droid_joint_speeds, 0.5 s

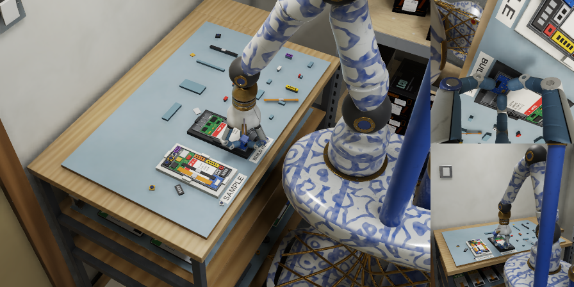R joints -8 12 0 140 0 28 15, 349 40 28, 1 0 -100, 99 -13 1, 23, tips 0 -21 131, 16 9 130, -17 9 131. Torso joints 484. Base. Camera -15 966 1120, 29 -61 -74, -91 -40 -3

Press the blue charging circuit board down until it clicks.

[0.10, -0.06, -0.04, -0.07, 0.01, 0.12, -0.15, 0.77, 0.000, 0.000, 0.000, -0.002, -0.002, 0.000, 0.001, 0.001, 0.001, 0.001, 0.000, 0.000, 0.000]
